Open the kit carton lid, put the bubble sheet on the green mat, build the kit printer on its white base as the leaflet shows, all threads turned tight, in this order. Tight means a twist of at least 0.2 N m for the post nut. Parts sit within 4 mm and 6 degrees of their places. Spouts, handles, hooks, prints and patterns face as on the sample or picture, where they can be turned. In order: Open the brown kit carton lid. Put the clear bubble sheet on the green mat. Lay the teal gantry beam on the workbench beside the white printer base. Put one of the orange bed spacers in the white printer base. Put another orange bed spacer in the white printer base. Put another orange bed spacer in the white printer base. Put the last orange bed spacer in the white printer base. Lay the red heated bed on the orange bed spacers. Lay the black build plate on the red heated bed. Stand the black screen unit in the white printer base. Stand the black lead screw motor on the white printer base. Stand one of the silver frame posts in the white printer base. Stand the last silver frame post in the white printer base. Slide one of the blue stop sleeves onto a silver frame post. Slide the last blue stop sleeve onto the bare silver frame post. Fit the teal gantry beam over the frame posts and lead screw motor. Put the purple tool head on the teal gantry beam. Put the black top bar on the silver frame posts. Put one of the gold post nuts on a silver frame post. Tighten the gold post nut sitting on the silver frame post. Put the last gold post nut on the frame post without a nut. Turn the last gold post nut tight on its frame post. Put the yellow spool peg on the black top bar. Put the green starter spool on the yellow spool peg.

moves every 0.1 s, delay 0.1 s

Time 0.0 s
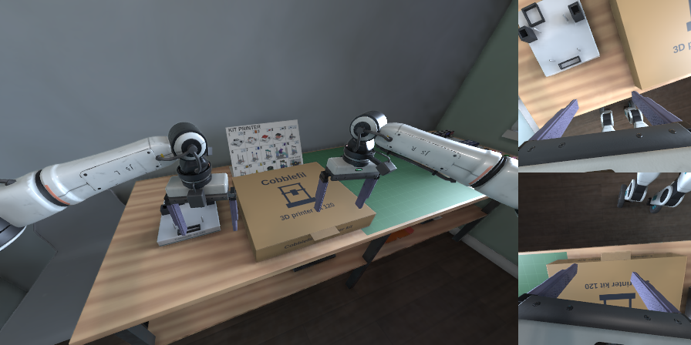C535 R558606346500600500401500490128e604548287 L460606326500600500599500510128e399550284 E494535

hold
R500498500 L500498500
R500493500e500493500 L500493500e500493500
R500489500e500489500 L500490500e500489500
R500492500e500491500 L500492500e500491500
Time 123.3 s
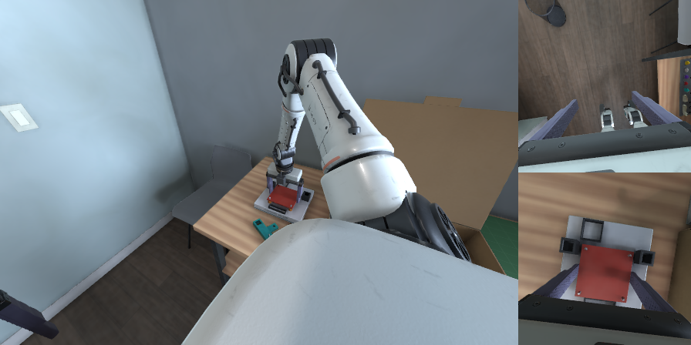C535 R524639396510598518588500452120e518509344 L394606257500600500550500587128e392550182 E440534

hold
hold
R500501500500500500510
R500499500
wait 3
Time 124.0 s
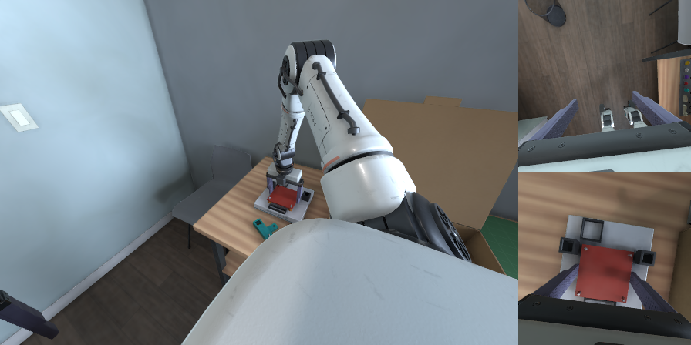C535 R524640396510598518588500452125e518510344 L394606257500600500550500587128e392550182 E440534

hold
hold
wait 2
R500497500
R500492500
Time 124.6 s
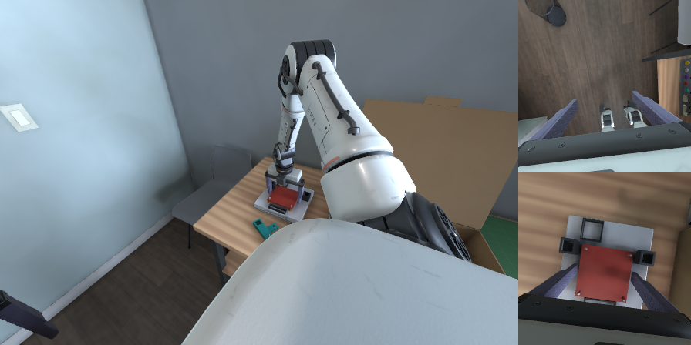C535 R524639396510598518588500452128e518510344 L394606257500600500550500587128e392550182 E440534

R502483498500499500500
R507476494499497499460
R519478483497494497460
R531483472496490496460
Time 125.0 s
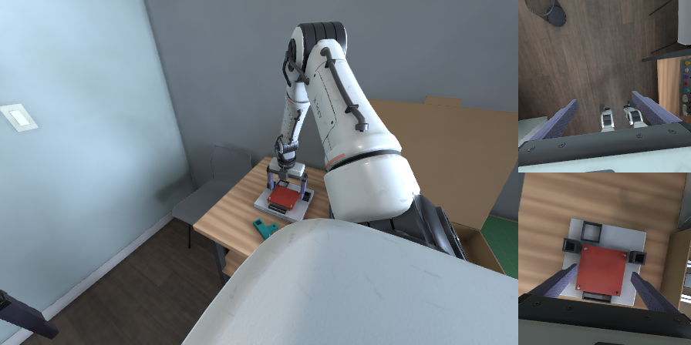C535 R528630393511598517590497457120e521501340 L394606257500600500550500587128e392550183 E440534

R538489467495488496460
R540493465495487496460
R541495464494486495460
R541496464493486495460
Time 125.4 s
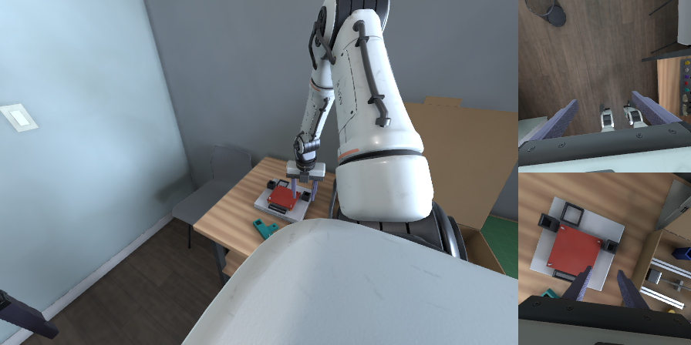C535 R545626377514598513597489477042e532494334 L394606257500600500550500587128e392550182 E440534

R541497465493485495472
R541498465493485495500
R541498464493485496500
R540499464492485496500
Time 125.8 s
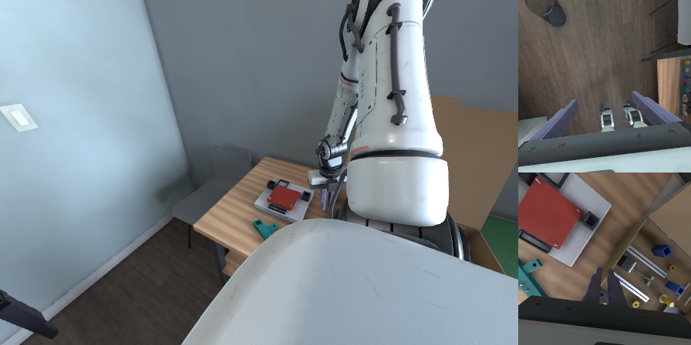C535 R564625361518598506598482501014e542490329 L394606257500600500550500587128e392550182 E440534

R540500464492484496500
R541500465492484496500
R541500465492484496500
R540500464491484496500
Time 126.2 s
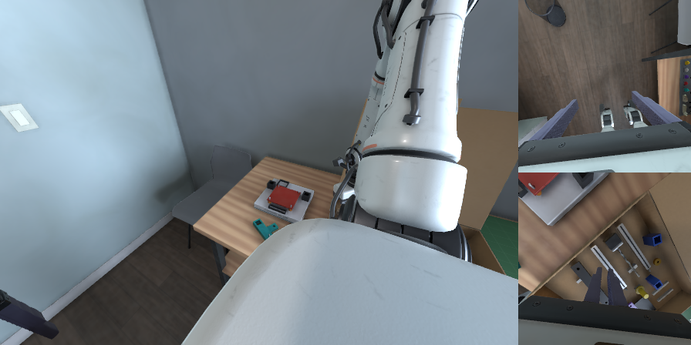C535 R579625347522598500595479524014e549489326 L394606257500600500550500587128e392550182 E440534

R540500465491484497500
R541501465491484497500
R541502464491485497500
R541502464491485498500
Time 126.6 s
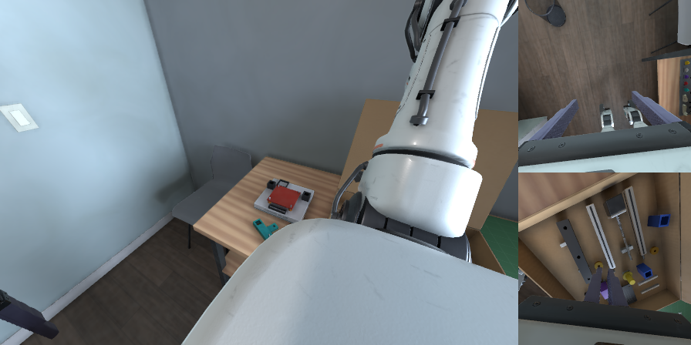C535 R599626329527596493583481553014e561490321 L394606257500600500550500587128e392550182 E440534

R541503465491485498500
R541504465491486498500
R540505465491486499500
R540506465492486499500
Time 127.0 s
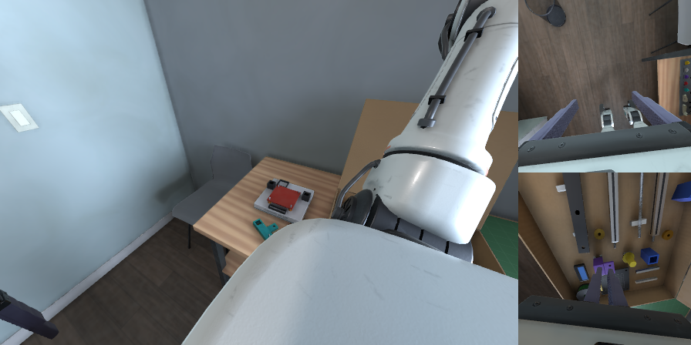C535 R617628313531594487568488572014e572494316 L394606257500600500550500587128e392550182 E440534

R540509465492487499500
R539512467492488499500
R533515472493490499500
R525517479494492499500e517522502
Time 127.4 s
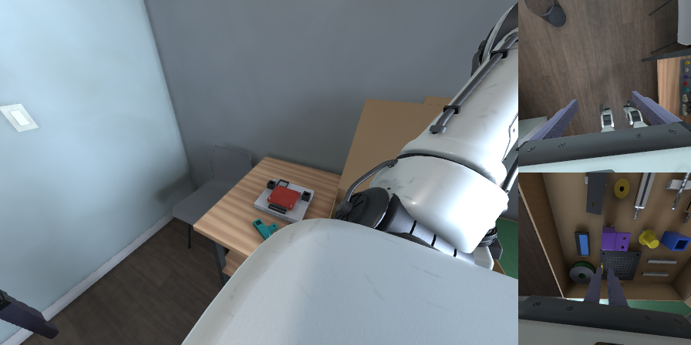C535 R632633300534593482555496583014e580499313 L394606257500600500550500587128e392550182 E440534

R514515488496495500500e519514488
R507511495498497500500e519507476
R504505499499499499500e512503482
R502501501e504501494
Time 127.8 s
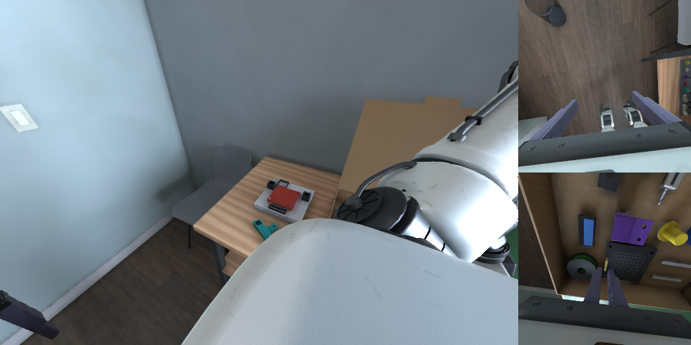C535 R638639295535592480548500587014e588506307 L394607257500600500550500587128e392550183 E440534

Re500500499
hold
hold
R500503500e505501491
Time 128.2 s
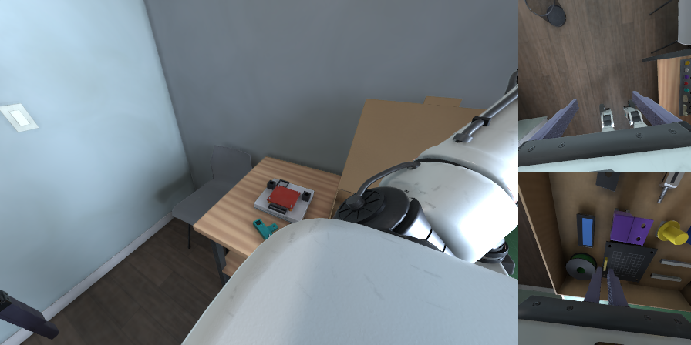C535 R638639295535591480549500587014e590506305 L394606257500600500550500587128e392550182 E440534

R500507500e511504481
R500511500e514507476
R500512500e515511475
R500511500e512511480
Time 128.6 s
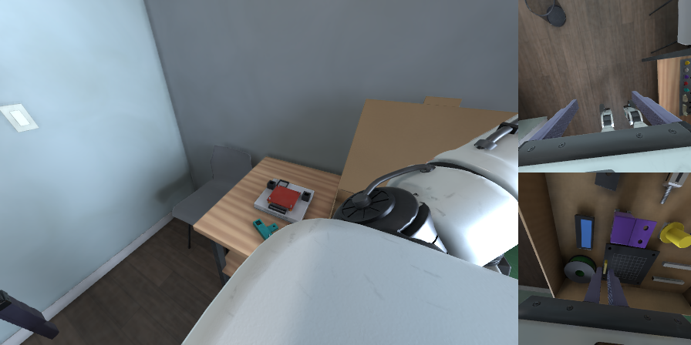C535 R638642295535592480549500587014e594508298 L394606257500600500550500587128e392550183 E440534

R500508500e508509486
R500504500
R500501500
hold
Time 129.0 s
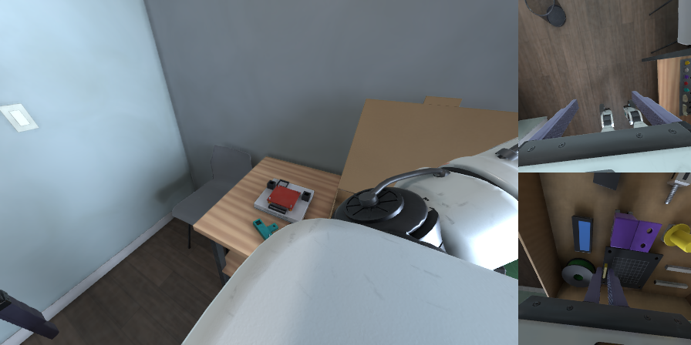C535 R638645295535591480549500587014e597512292 L394606257500600500550500587128e392550182 E440534

R499500500500499500486
hold
R500500500
hold
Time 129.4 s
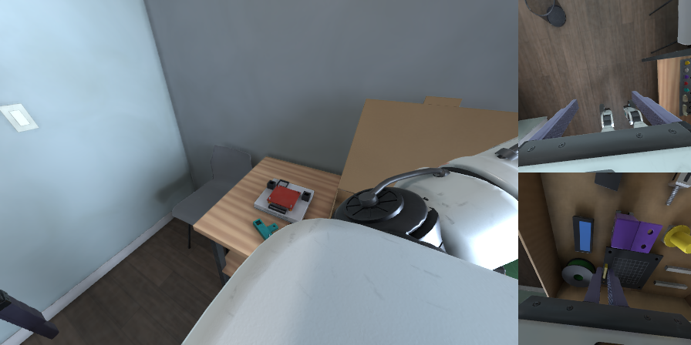C535 R638645295536591480548500588007e597512292 L394606257500600500550500587128e392550182 E440534

hold
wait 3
R500497500
R500492501e494491508
R498479502e484478517
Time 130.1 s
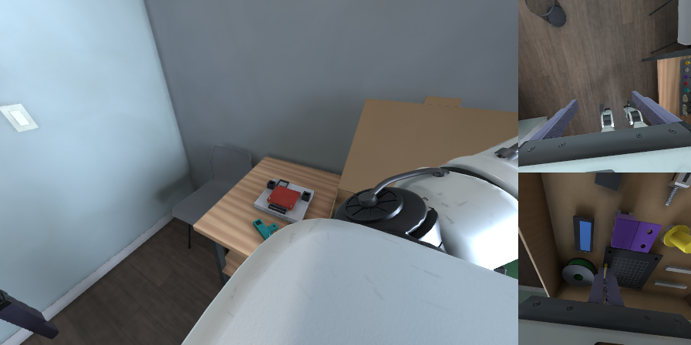C535 R638644295535591480548500588005e597512292 L394606257500600500550500587128e392550182 E440534

R495467503e476469520
R486461509e468465521
R478461516e464466520
R470467522e462470521
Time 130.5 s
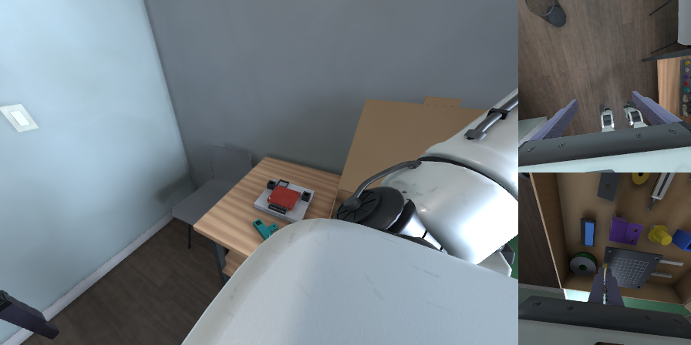C535 R633630299536591480548500588005e587500301 L394607257500600500550500587128e392550183 E440534

R465473526e461475522
R462479527e461481522
R460484528e462485519
R459487530e468488512
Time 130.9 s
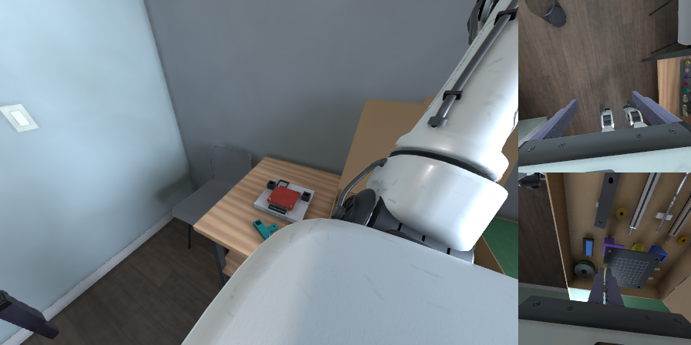C535 R616618311536591480548500588005e565487313 L394607257500600500550500587128e392550182 E440534

R459489531
R459491530
R461493529e477494505
R470495523e472497512
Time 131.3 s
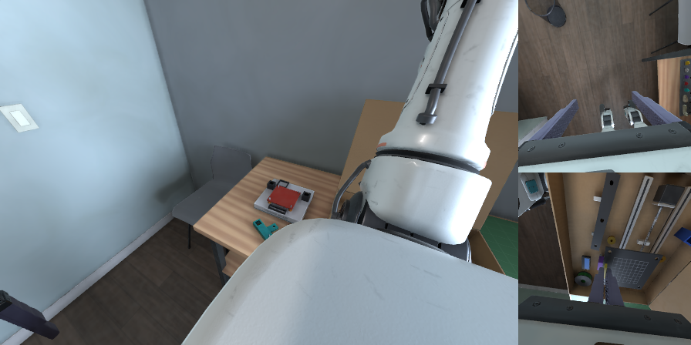C535 R600614323536591480548500588005e556484315 L394607257500600500550500587128e392550183 E440534

R479498516e488499505
R483500511500500501500e521500487
R485499510e549504472
R488497512501500500500e544507476
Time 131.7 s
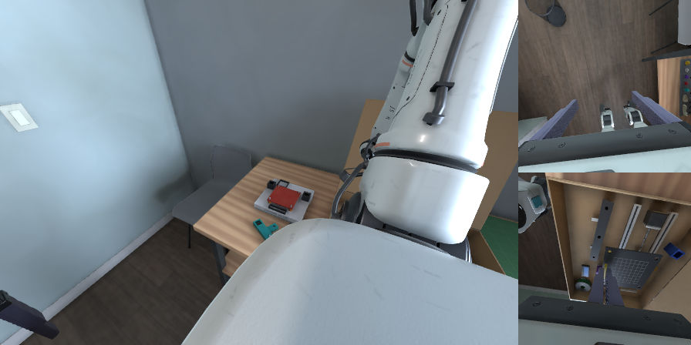C535 R590613329535591479548501588005e553483316 L394607257500600500550500587128e392550182 E440534

R481497518e519507495
R468498525e499506512
R460498529e492508520
R458499530
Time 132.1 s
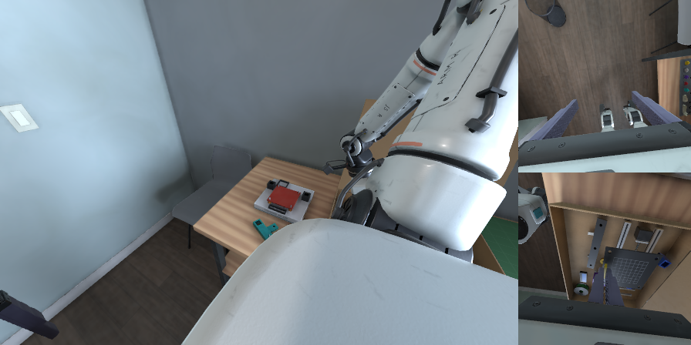C535 R579612339536591480548500588005e564486312 L394607257500600500550500587128e392550182 E440534

R458501531501500500500
R458502531
R459503531
R459504531
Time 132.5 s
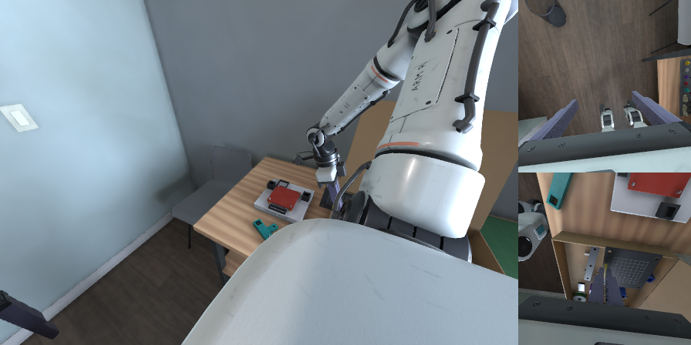C535 R560612353536591480548500588005e559491323 L394607257500600500550500587128e392550182 E440534

R459505530
R458506530
R459508530
R459510530
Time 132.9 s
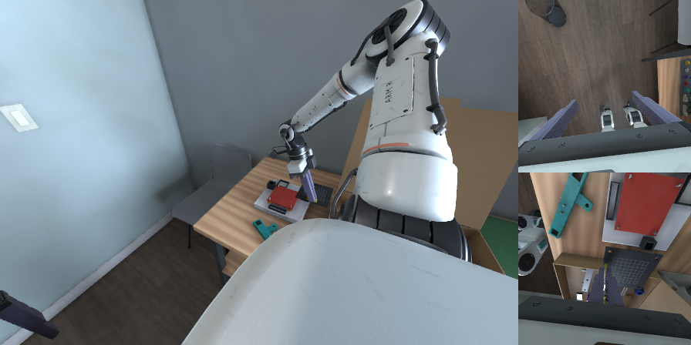C535 R540615368536591480548500588005e552504338 L394607257500600500550500587128e392550182 E440534

R459513530e475529524
R461517530e468527521
R466522526
R473526520
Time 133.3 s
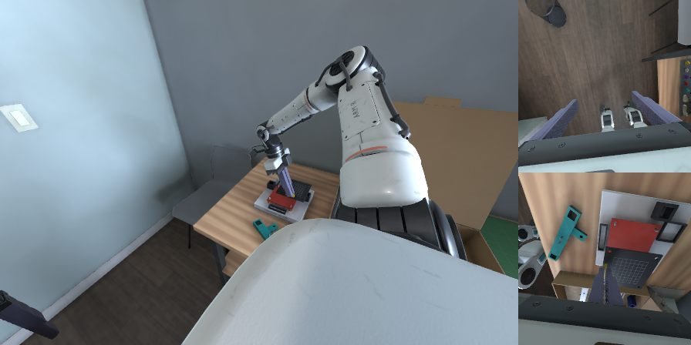C535 R525621379536591480548500587005e542514346 L394607257500600500550500587128e392550182 E440534

R482524513
R491518506
R496510503
hold
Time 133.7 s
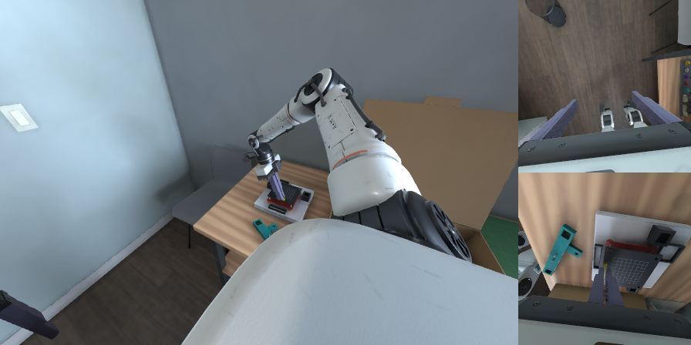C535 R519630384536591480548500588005e532523350 L394606257500600500550500587128e392550182 E440534

R499500500
hold
R500500500
R500501500
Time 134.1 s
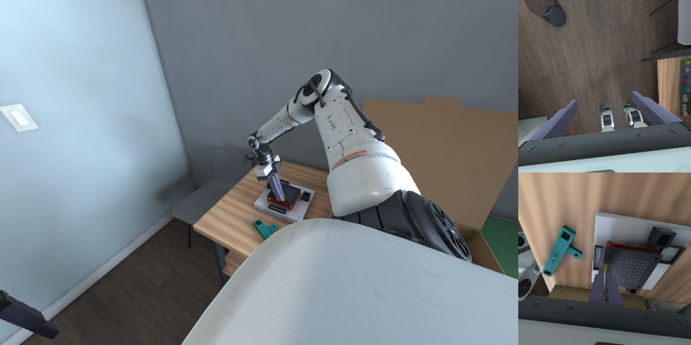C535 R518631384536591481548500588005e531523350 L394606257500600500550500587128e392550182 E440534

R499502500
R499504500
R500505501
R500505501
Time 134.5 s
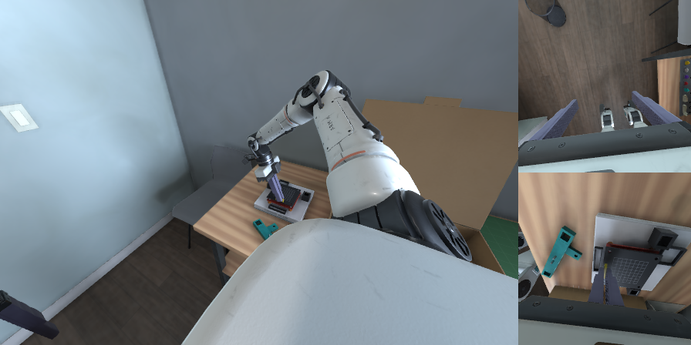C535 R518633384536591481548500588005e530524351 L394607257500600500550500587128e392550182 E440534

R500505500
R500506500
R500506500
R500505500
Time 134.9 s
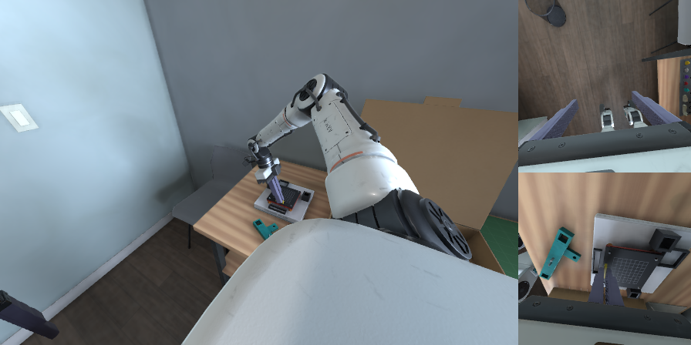C535 R518635384536591481548500588005e530525351 L394607257500600500550500587128e392550182 E440534

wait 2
R500501500500500500510
R500501500500500500509
R500500500
hold
